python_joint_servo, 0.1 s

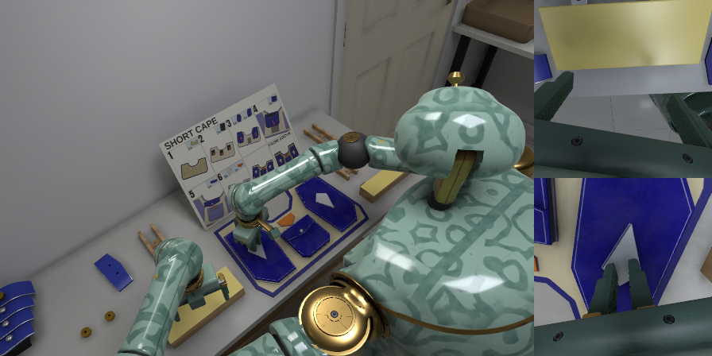R joints 87 -16 -98 58 111 -97 82, 462 138 836, 0 -1 -100, -39 92 0, 14. L joints 99 81 -98 128 116 -101 62, 371 358 915, -1 0 -100, -27 -96 0, 110. Torso joints 285. Base. Camera -51 420 1746, 56 -38 -74, -63 -78 -8
right.servo_j([1.522, -0.276, -1.705, 1.018, 1.945, -1.685, 1.430])
right.gripper.move(0.014)
left.servo_j([1.736, 1.415, -1.717, 2.226, 2.032, -1.762, 1.083])
left.gripper.move(0.110)
torso.move(0.285)
base.move(0.000, 0.000, 0.000)

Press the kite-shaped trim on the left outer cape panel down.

right.servo_j([1.502, -0.281, -1.712, 1.002, 1.925, -1.669, 1.416])
